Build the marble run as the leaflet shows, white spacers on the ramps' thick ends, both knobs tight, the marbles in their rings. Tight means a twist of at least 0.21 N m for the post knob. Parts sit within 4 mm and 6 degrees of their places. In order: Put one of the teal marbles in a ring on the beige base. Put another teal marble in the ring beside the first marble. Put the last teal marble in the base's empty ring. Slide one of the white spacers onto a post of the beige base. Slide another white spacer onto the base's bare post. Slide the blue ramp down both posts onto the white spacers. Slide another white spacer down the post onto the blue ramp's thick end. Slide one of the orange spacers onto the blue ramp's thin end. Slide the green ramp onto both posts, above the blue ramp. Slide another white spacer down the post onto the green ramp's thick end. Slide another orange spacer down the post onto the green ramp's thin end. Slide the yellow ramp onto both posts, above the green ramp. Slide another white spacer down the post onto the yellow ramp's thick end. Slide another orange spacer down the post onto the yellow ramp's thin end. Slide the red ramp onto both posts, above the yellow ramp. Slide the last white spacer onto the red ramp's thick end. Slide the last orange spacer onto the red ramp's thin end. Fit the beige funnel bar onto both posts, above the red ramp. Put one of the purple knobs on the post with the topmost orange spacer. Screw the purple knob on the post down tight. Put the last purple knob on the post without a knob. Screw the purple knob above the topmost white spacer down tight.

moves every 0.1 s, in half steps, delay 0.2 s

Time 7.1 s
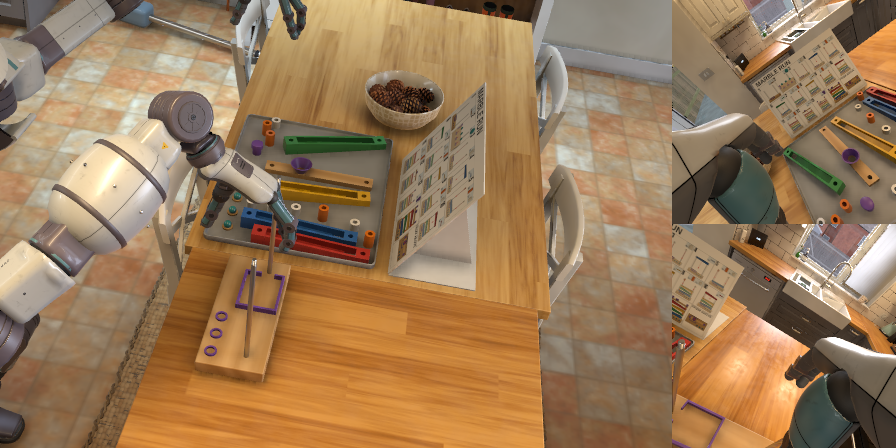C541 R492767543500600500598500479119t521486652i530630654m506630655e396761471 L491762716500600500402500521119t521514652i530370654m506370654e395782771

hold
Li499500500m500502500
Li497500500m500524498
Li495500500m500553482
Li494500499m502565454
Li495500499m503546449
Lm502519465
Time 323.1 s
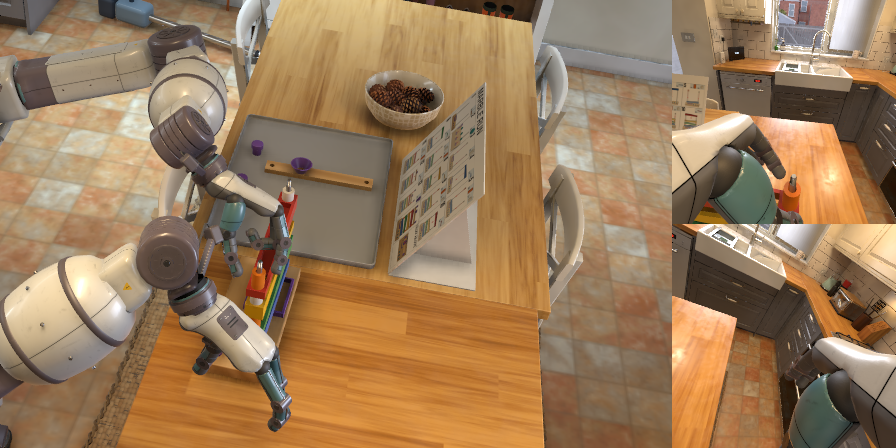C541 R495767456500600500585500447119t521486652i530630654m506630655e378772441 L497770530512582444402500479029t522476654i522408655m508446592e448757665

L417474530507486502500e482450509
L393490520509480504500e482450495
L385498520512478505500e482450482
L410510536514476506500e485460490
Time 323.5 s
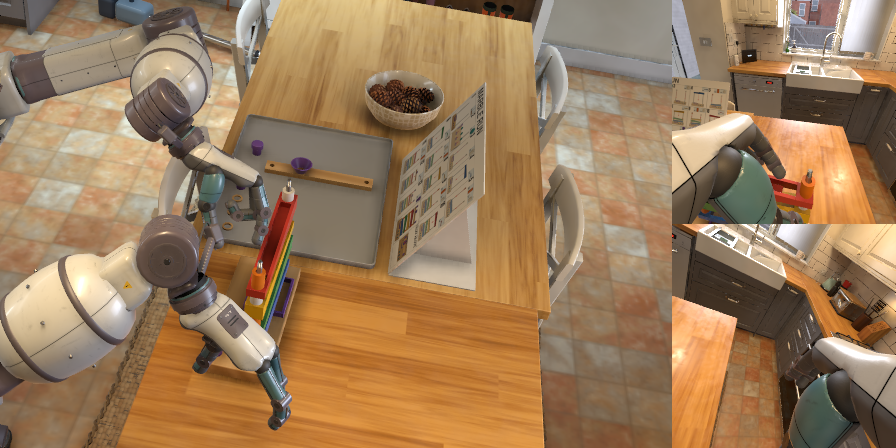C541 R495767456500600500585500447119t521486652i530630654m506630655e378772441 L482764537517584448405500470029t522476654i522408655m509446593e444748669

L457524567515476508500e488476516
L503538591513476509500e493498540
L533540601511476509500e495510555
L545542599511478509500e496516553
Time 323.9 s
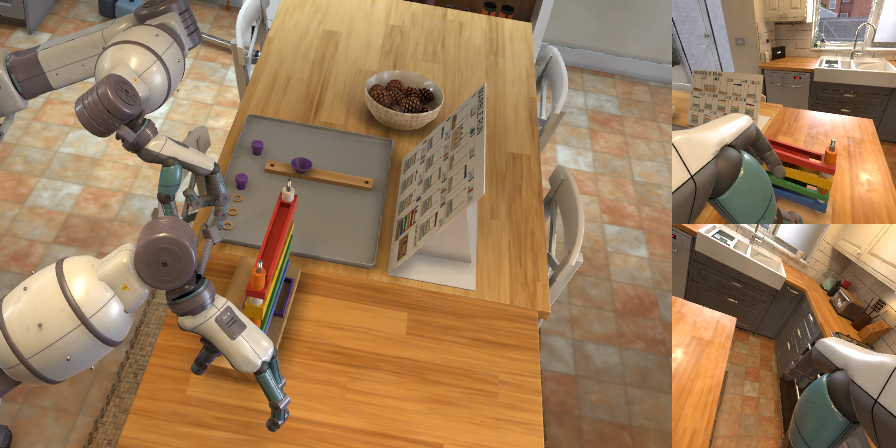C541 R495767456500600500585500447119t521486652i530630654m506630655e378772441 L472769552522589459412499452029t522476654i522408655m509446593e442743672

L548542596511478509500e496518551
L547542597511478509500e494518552
L547540597510478507500e492518552
L547540597512478507500e484498552
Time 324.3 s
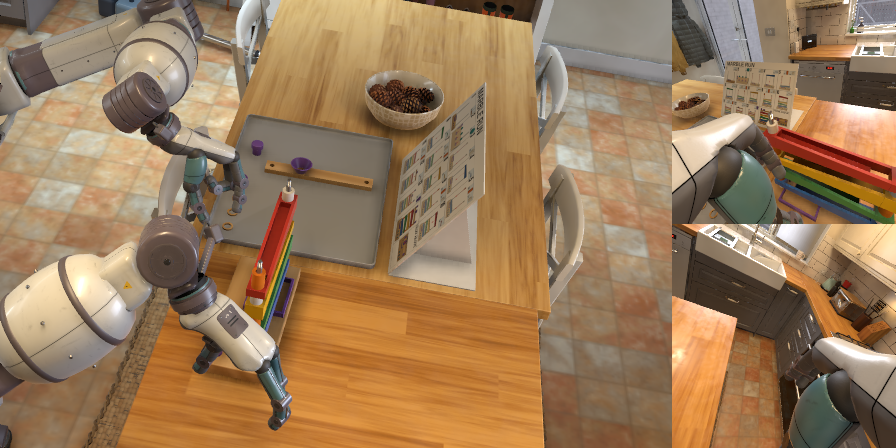C541 R495767456500600500585500447119t521486652i530630654m506630655e378772441 L482778572522592468421497439029t522476654i522408655m509446593e441747684

L547542597510478507500e477486550
L547538597510478505500e478490548
L547540597510478507500e486510546
L548538596510478507500e491518540
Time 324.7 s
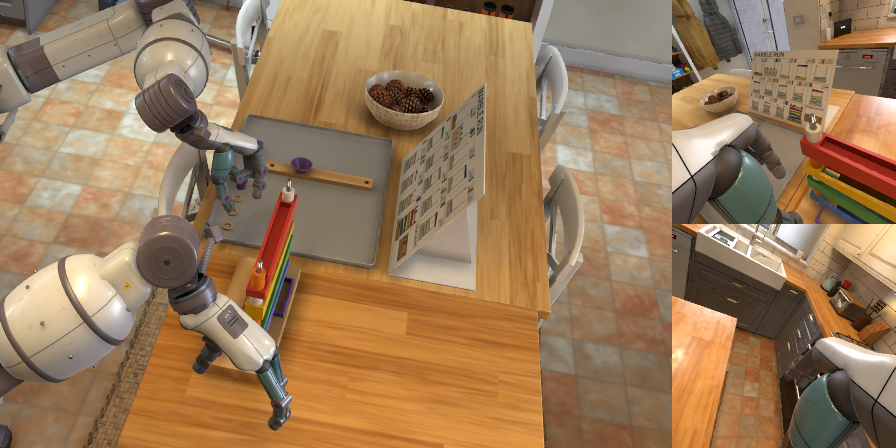C541 R495767456500600500585500447119t521486652i530630654m506630655e379772441 L491786593521595478431499428029t522476654i522408655m509446593e437747695

L548542596509478508500e491520540
L548540596509478508500e491522540
L547540597507478509500e490518536
L547542597507478509500e482496532
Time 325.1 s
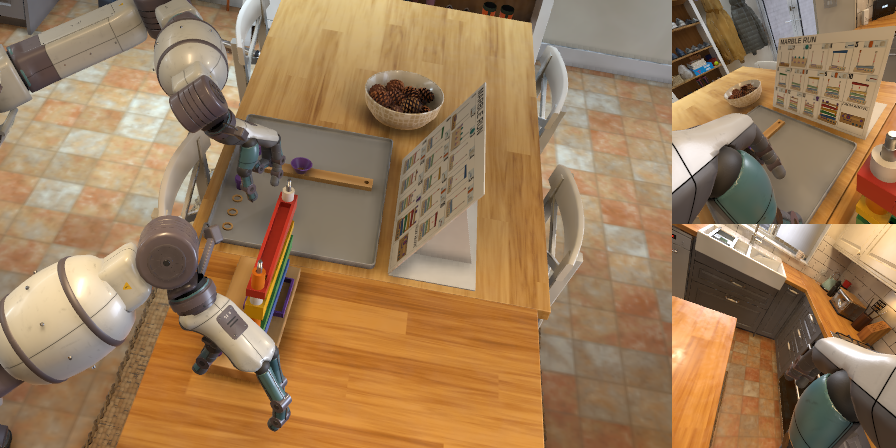C541 R495767456500600500585500447119t521486652i530630654m506630655e379772441 L500793611519597485442499419029t522476654i522408655m509446593e435751703

L549540598505478509500e482494530
L548538596505478509500e487504527
L547540599505478509500e495522524
L549540598505478509500e497522520
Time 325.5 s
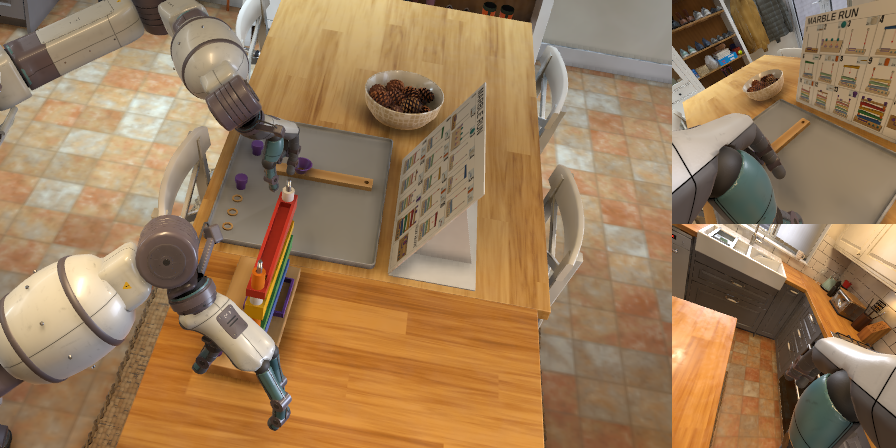C541 R495767456500600500585500447119t521486652i530630654m506630655e378772441 L509802631514599491455498411029t522476654i522408655m509446593e432752710

L549540598505478511500e500522515
L549540598507478509500e503522510
L547540597507480509500e503524510
L545540593507480509500e505524505
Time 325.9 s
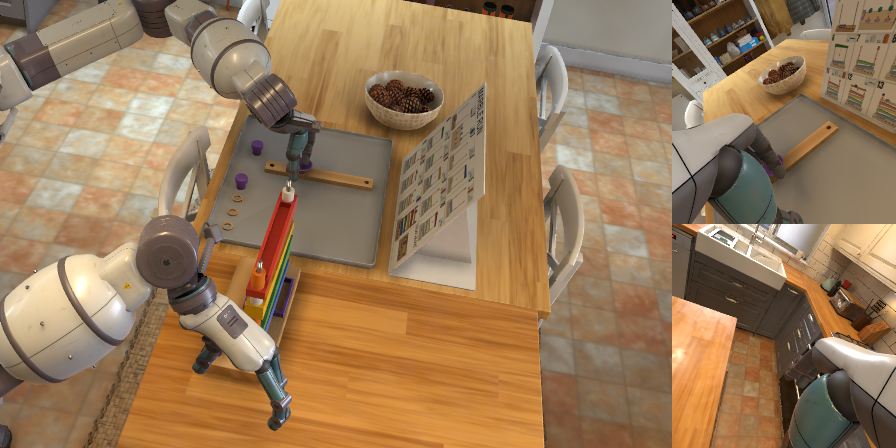C541 R495767456500600500585500447119t521486652i530630654m506630655e378772441 L519810651507600495470498405029t522476654i522408655m509446593e431757714

L544536587504480507500e508522500
L536532573504484505500e504516501
L526522553504488505500
L515512531
